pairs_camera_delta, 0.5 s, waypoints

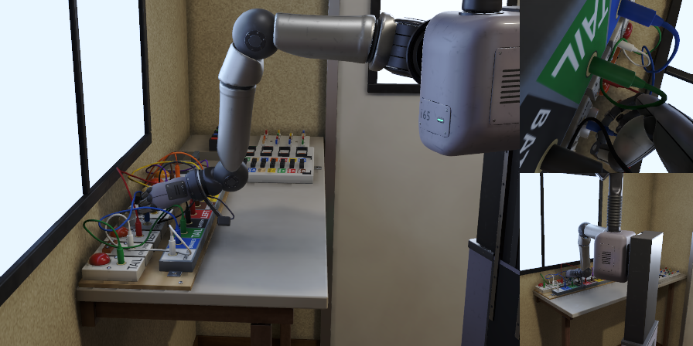R -239 78 1489, -67 33 66, -68 6 -73, 2, tips 14 28 90, 17 47 92, 6 38 53, -8 36 47. Base. Camera 543, 0 -96 -28

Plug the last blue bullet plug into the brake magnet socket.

position x=+1 y=+6 z=+2 rotation rx=-7.7 ry=+0.4 rz=-7.3 grip=-2 thumb thumb_x=+2 thumb_y=+11 thumb_z=-5 index index_x=+1 index_y=-10 index_z=-6 middle middle_x=+0 middle_y=+0 middle_z=+0 ring ring_x=+0 ring_y=-1 ring_z=+0 | base forward=+0 left=+0 turn_left=+0.0
